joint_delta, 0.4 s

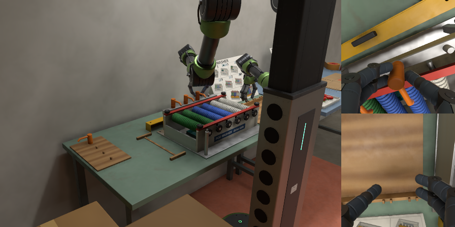R joints 21 -12 115 -37 -86 -114, 363 -400 100, 0 0 -100, 0 100 0, 53, tips 0 -35 145, 12 35 147, -12 35 147. L joints -32 29 72 39 -102 102, 501 -114 152, -8 10 -99, -50 -86 -5, 20, tips 0 19 144, 12 -17 146, -12 -20 145. Torso joints 708. Base. Camera -658 1058 719, 71 -59 -39, -64 -76 0

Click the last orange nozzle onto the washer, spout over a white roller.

R500503524501478483501t500500500 L500499531505481516512t500506501i500493500m500495501 B500500500
